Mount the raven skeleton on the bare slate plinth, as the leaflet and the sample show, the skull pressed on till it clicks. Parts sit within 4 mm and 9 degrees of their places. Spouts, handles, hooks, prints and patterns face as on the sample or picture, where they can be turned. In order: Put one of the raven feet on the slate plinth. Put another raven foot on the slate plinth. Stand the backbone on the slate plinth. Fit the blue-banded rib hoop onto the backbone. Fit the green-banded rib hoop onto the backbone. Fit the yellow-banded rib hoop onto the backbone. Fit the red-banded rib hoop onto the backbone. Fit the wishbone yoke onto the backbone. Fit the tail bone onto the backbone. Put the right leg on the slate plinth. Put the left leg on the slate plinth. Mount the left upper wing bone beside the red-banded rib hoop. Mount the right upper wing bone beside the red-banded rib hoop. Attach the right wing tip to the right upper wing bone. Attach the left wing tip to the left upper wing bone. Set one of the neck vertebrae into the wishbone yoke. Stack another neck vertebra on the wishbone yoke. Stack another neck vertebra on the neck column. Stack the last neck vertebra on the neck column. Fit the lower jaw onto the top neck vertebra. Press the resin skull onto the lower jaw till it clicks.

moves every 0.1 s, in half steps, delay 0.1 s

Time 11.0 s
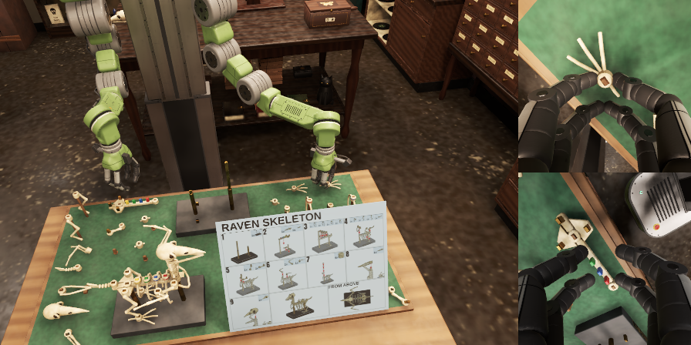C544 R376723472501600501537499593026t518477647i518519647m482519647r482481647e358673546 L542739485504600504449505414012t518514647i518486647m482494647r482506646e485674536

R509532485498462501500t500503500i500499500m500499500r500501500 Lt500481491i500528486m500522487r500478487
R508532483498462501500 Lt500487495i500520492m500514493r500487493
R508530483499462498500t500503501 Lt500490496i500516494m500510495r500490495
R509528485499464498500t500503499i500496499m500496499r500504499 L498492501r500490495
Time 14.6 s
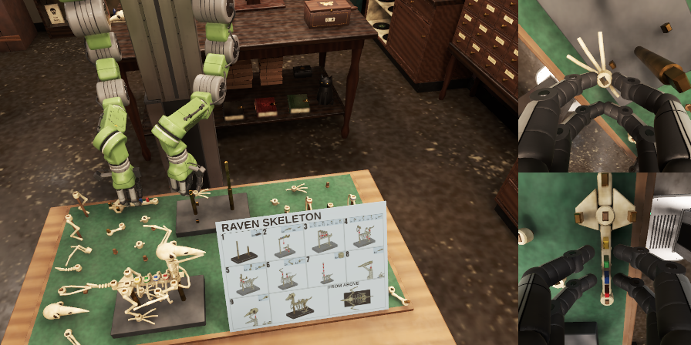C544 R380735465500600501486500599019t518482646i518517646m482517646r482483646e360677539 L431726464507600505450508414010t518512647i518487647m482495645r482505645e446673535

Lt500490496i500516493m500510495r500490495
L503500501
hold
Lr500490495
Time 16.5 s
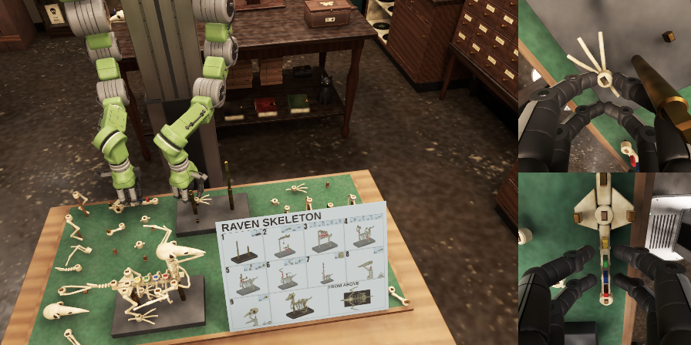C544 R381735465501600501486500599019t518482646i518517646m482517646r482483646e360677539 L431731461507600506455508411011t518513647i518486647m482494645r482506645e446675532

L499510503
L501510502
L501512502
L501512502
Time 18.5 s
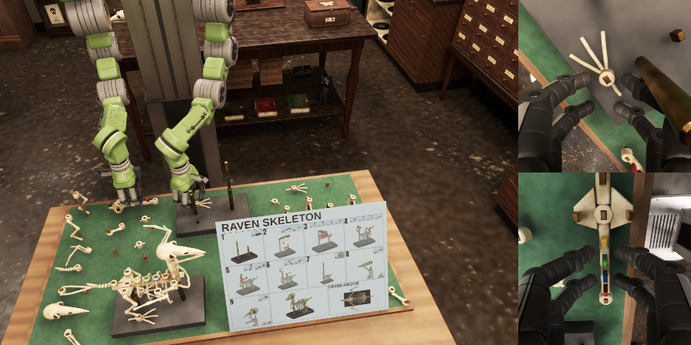C544 R381735465500600501486500599019t518482646i518517646m482517646r482483646e360677539 L431734461506600506455508411030t518525647i518479647m482481647r482520647e446677532

L487452520500494500500t500488497i500515495m500513495r500485495
L484452536499488498500t500498500i500502500m500501500r500499500
L485458544499484498500t500500501i500495501m500495501r500505501
L506468543497478499500
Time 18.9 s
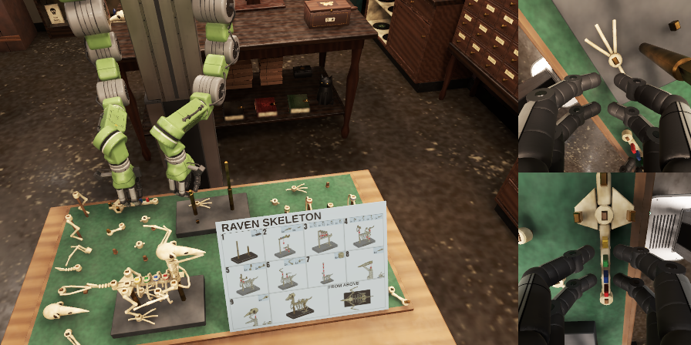C544 R381735465501600501486499599019t518482646i518517646m482517646r482483646e360677539 L429725466507600506460508409015t518518646i518487645m482487645r482513645e446674535

L538480535497472499500m500495501
L566488527497468499500
L580490526497466499500
L586492525497464499500
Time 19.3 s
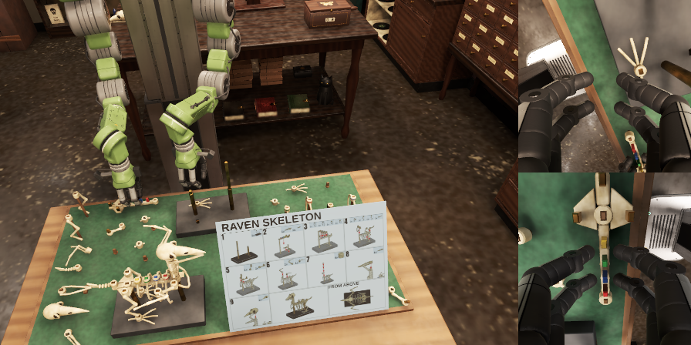C544 R381735465501600501486500599019t518482646i518517646m482517646r482483646e360677539 L437721473506600504478505402023t518520647i518480646m482480646r482520646e449674543

L586492522496464498500
L585496516494462499500
L583502510494462499500
L585510501497464499500
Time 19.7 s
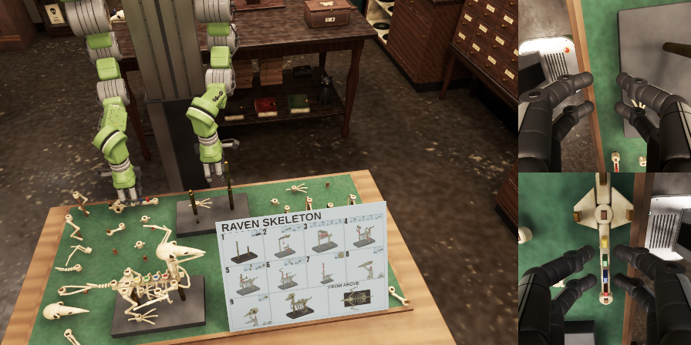C544 R381735465501600501486500599019t518482646i518517646m482517646r482483646e360677539 L456720476505600502508501400024t518520647i518480646m482480646r482520646e454676550

L586514491496464498500
L590518486494464499500
L591522488494464499500
L596524492496464500500
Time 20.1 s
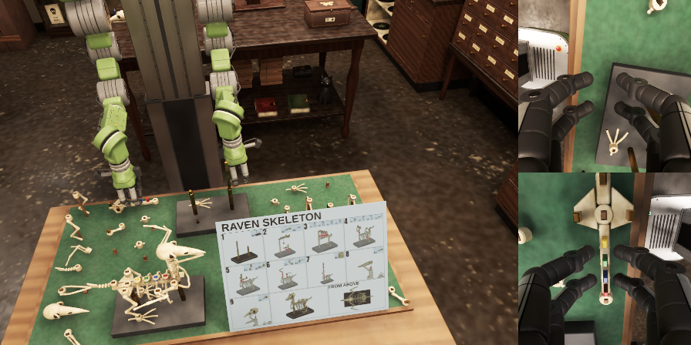C544 R381735465501600501486500599019t518482646i518517646m482517646r482483646e360677539 L472723474504600500530499405024t518520647i518480646m482480646r482520646e457678549

L599526497496464500500
L604526504496464500500
L605526506496464498500
L603526507496466498500
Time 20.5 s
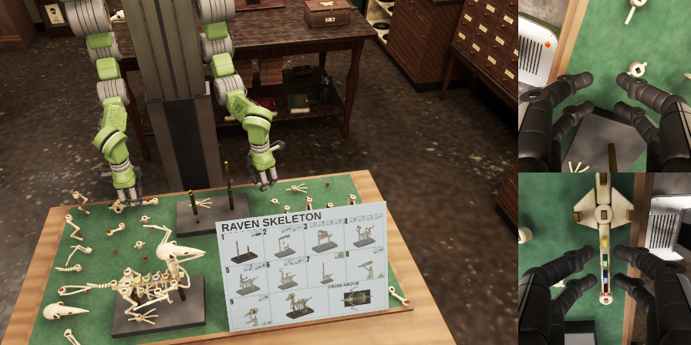C544 R381735465501600500486500599019t518482646i518517646m482517646r482483646e360677539 L493729474503600499554497416024t518520647i518480646m482480646r482520646e462681545

L596524507496470500500
L577518507496476500500
L554512504497482499500
L528506504499490498500
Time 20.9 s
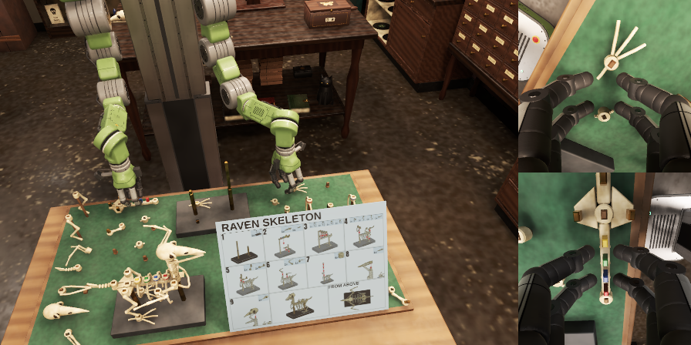C544 R381735465500600501486500599019t518482646i518517646m482517646r482483646e360677539 L511733475503600497569496428024t518520647i518480646m482480646r482520646e468682542

hold
L501498502
hold
hold
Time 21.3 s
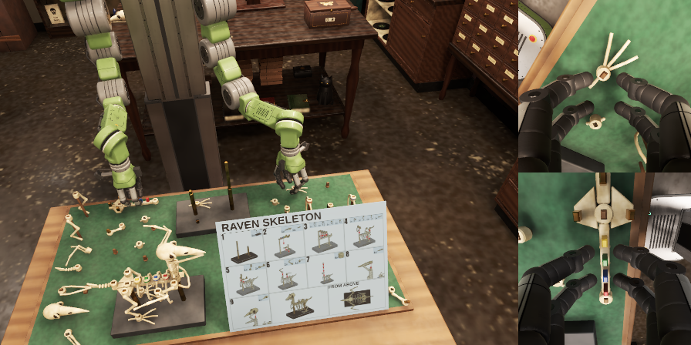C544 R381735465500600500486500599019t518482646i518517646m482517646r482483646e360677539 L514734475503600497571495430024t518520647i518480646m482480646r482520646e470682541

L497506502
L499514503499500498500
L499520503
L499522503
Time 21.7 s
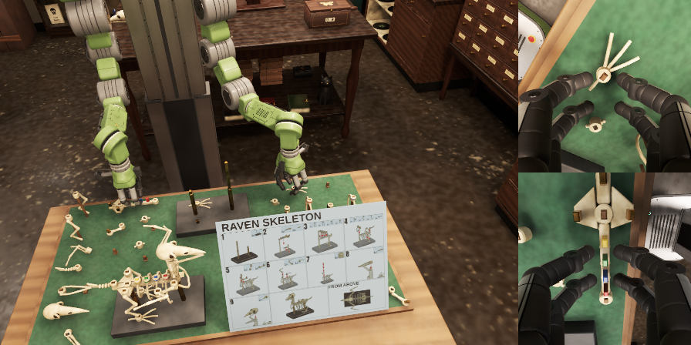C544 R381735465500600501486500599019t518482646i518517646m482517646r482483646e360677539 L514736475504600497571495430024t518520647i518480646m482480646r482520646e470683541

L498516501
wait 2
Lt500499500
Lt500495500i500504500m500504500r500496500
hold
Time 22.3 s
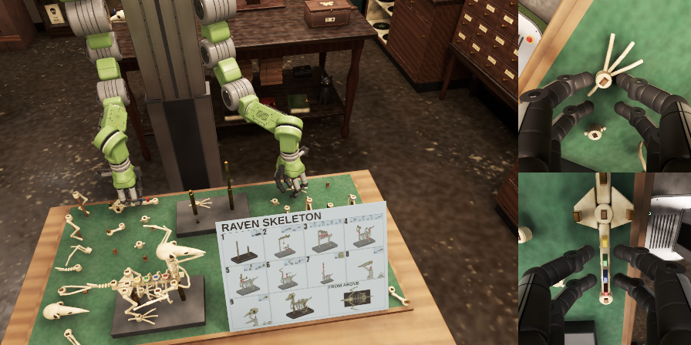C544 R381735465500600501486500599019t518482646i518517646m482517646r482483646e360677539 L514739475504600497571495430023t518519647i518480646m482480646r482520646e469684542

Lt500495500i500504500m500505500
Lt500495500i500504500m500505500r500496500
Lt500495500i500504500m500505500r500496500
Lt500499499i500499500m500505500r500496500
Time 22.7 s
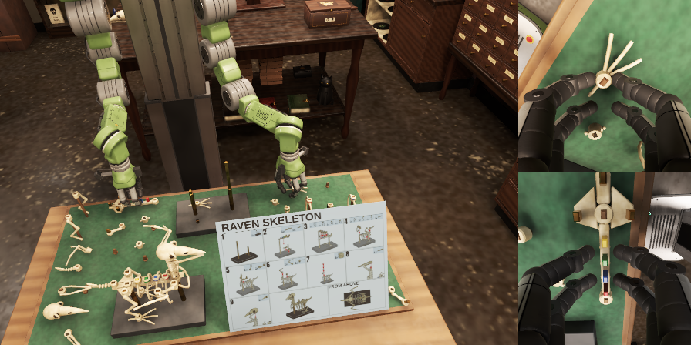C544 R381735465500600501486500599019t518482646i518517646m482517646r482483646e360677539 L514739475504600497571495430014t518514647i518483646m482485646r482516646e469684542

Lt500500499m500505500r500496500
Lm500505500r500496500
Lm500505500r500496500
Lm500505500r500496500
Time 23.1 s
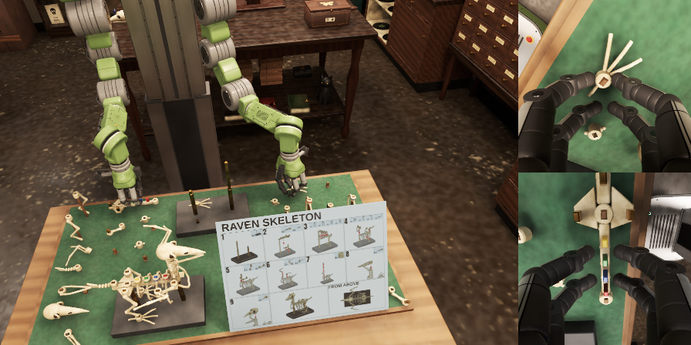C544 R381735465500600501486500599019t518482646i518517646m482517646r482483646e360677539 L514739475504600497571495430015t518514647i518482647m482491647r482511646e469684542

Lr500496500
Lr500496500
Lt500496499i500506498m500506497r500495498
Lt500491496i500513495m500513493r500488494
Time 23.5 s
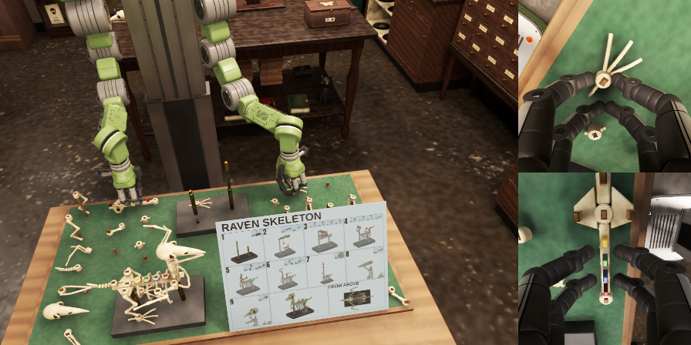C544 R381735465500600501486500599019t518482646i518517646m482517646r482483646e360677539 L514739475504600497571495430015t518514646i518482647m482494647r482508647e469684542

Lt500491496i500514495m500514493r500488493
Lt500491497r500488494
L499494503
L499488503m500513494
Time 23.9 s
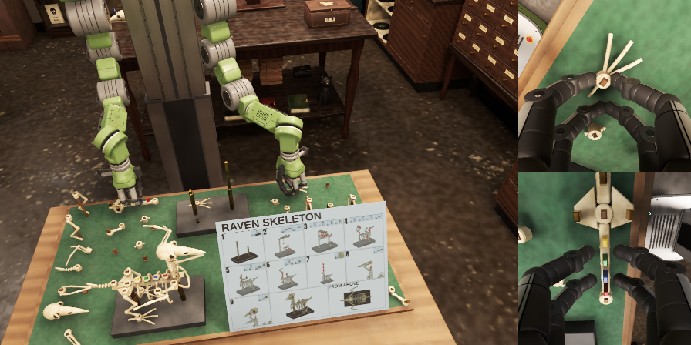C544 R381735465500600501486500599019t518482646i518517646m482517646r482483646e360677539 L514739475504600497571495430011t518512646i518485646m482495646r482507646e469684542

L499480503
L498472501
L496468500
L493466497
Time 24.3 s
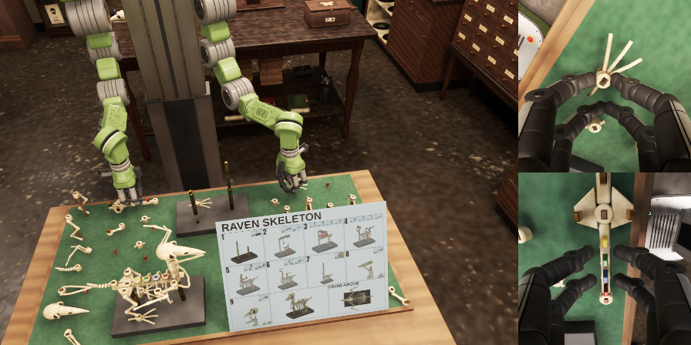C544 R381735465500600501486500599019t518482646i518517646m482517646r482483646e360677539 L514735475504600497571495430011t518512646i518485646m482495646r482507646e469683541

L481468484
L463470464502500499500
L444474443
L432472432
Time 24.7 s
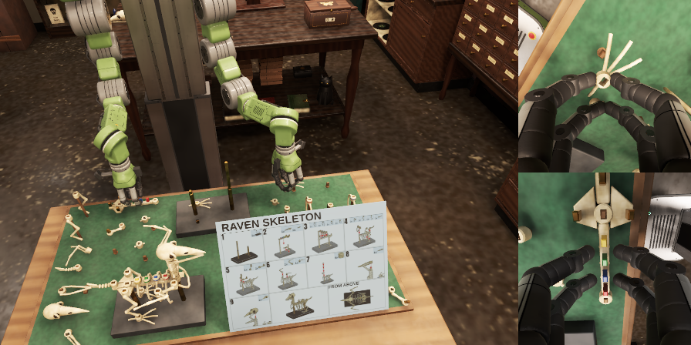C544 R381735465500600500486500599019t518482646i518517646m482517646r482483646e360677539 L509729470505600497571495430011t518512646i518485646m482495646r482507646e469681539

L426470426
L425468424
L425468424t500490496i500514495m500515493r500487494
L426468426t500489495i500515494m500516492r500485493
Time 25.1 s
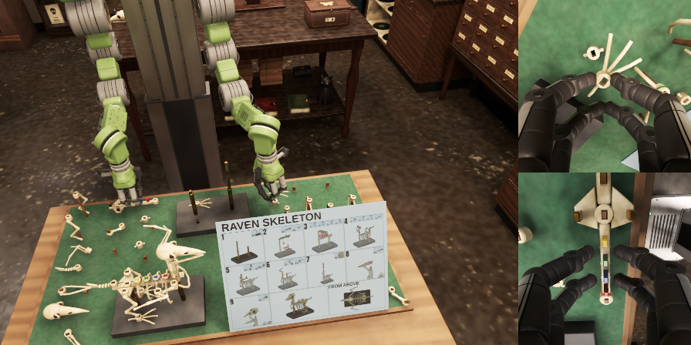C544 R381735465500600501486500599019t518482646i518517646m482517646r482483646e360677539 L494723454505600498571495430011t518512646i518485646m482496646r482507646e467677529

L426468426t500487494i500518493m500519490r500482491
L426470426t500486493i500521491m500521488r500479489
L426468426497500499500t500484492i500524489m500524486r500477487
L426468426t500482491i500526487m500526484r500474485
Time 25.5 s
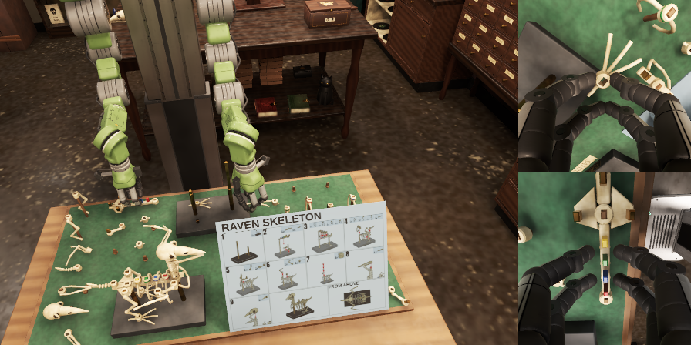C544 R381735465500600500486500599019t518482646i518517646m482517646r482483646e360677539 L480717438505600498571495430010t518511646i518485646m482496646r482506646e464671516

L420474435t500482490i500528486m500527483r500473484
L410482445500500500500
L403500473499500498500
L400514501
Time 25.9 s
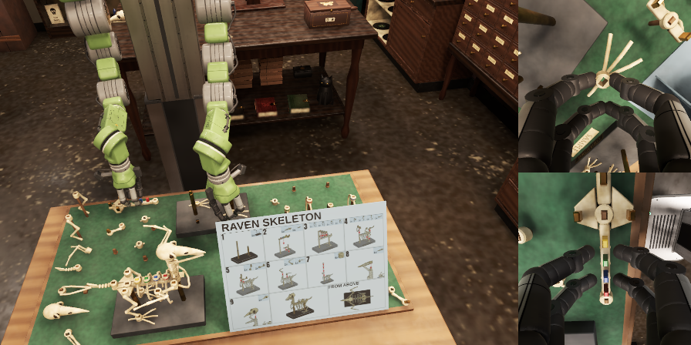C544 R381735465500600501486500599019t518482646i518517646m482517646r482483646e360677539 L463713425506600498571494430010t518511646i518485646m482496646r482506646e458663504

L402530528
L407536543499500498500
L419540548
L435536543
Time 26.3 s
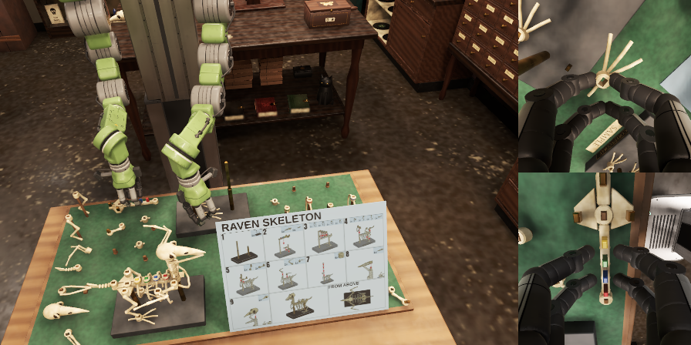C544 R381735465500600500486500599019t518482646i518517646m482517646r482483646e360677539 L443719430508600497571493430010t518511645i518485646m482496646r482506646e448667507

L459534528
L481534514
L496526505
hold
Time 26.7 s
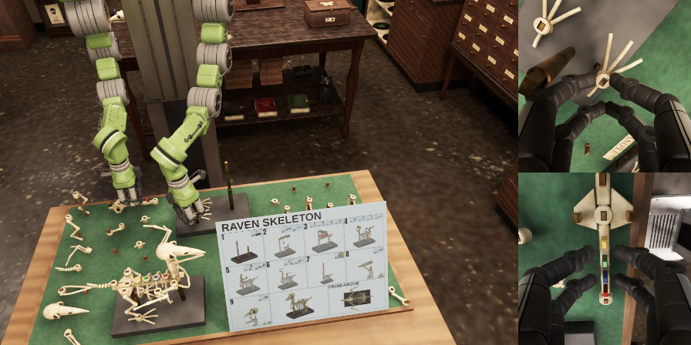C544 R380735465501600501486500599019t518482646i518517646m482517646r482483646e360677539 L435727435508600497571493430010t518511645i518485646m482496646r482506646e445672512

hold
hold
hold
L500500504
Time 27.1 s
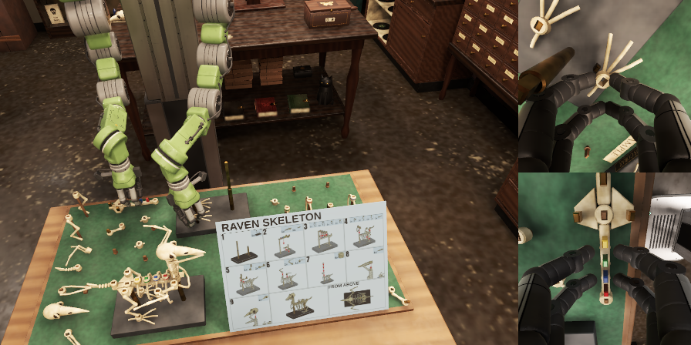C544 R381735465500600501486500599019t518482646i518517646m482517646r482483646e360677539 L435727435508600497571493430010t518511645i518485646m482496646r482506646e445672512

L499506506501502502500
L500508507
L500508507501504502500
L501508509499504503500
